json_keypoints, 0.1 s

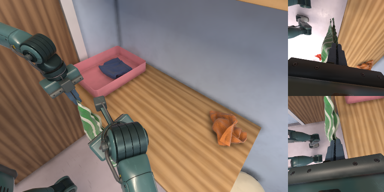R 402 -99 1065, 12 64 -76, 99 0 15, 2. L 406 88 1059, 13 -10 -99, 99 0 14, 3. Base. Camera 303 -340 1475, 50 47 -72, 70 -72 2
{"right": {"points": [387.9, -175.6, 1156.2, 390.7, -99.1, 1063.1, 412.8, -99.2, 1066.3]}, "left": {"points": [389.8, 99.9, 1177.7, 417.2, 88.2, 1060.9, 394.8, 88.2, 1057.9]}, "base": [0.0, 0.0, 0.000]}

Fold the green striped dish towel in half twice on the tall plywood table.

{"right": {"points": [387.8, -175.6, 1147.2, 391.0, -99.1, 1054.1, 412.5, -99.2, 1057.3]}, "left": {"points": [389.8, 99.9, 1167.7, 415.9, 88.2, 1050.8, 396.1, 88.2, 1048.1]}, "base": [0.2, 0.0, 0.000]}
